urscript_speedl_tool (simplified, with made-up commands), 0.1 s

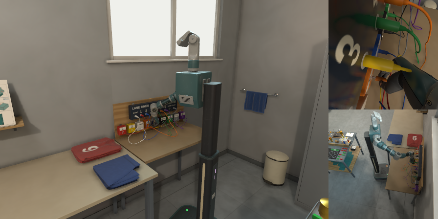R -133 673 1845, -58 81 9, 76 50 42, 8, tips 11 34 124, 23 54 125, 6 59 124, -10 43 56, -22 42 51. Base. Camera 1556, 0 26 96, 100 0 0

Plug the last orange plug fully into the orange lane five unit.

speedl(in_tool([-0.011, 0.007, 0.001, 0.00, 0.00, 0.00]), a=5)
rq_move(255)
set_thumb([0.000, 0.000, 0.000])
set_index([0.000, 0.000, 0.000])
set_middle([0.000, 0.000, 0.000])
set_ring([0.000, 0.000, 0.000])
set_little([0.000, 0.000, 0.000])
set_base([0.000, 0.000, 0.00])
